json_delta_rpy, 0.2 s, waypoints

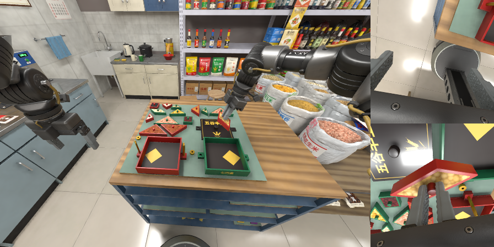R 624 -198 191, -3 27 -96, -99 -12 0, 12. L 396 364 244, 1 0 -100, 0 -100 0, 110. Base. Camera 133 1 572, 75 0 -66, 0 -100 0

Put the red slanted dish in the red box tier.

{"right": {"position": {"x": -29.4, "y": 49.0, "z": -1.2}, "rotation": {"roll": 0.5, "pitch": 0.0, "yaw": 10.0}, "grip": 0.00}, "left": {"position": {"x": -2.1, "y": 0.6, "z": -0.4}, "rotation": {"roll": 0.1, "pitch": 0.4, "yaw": 0.0}}}
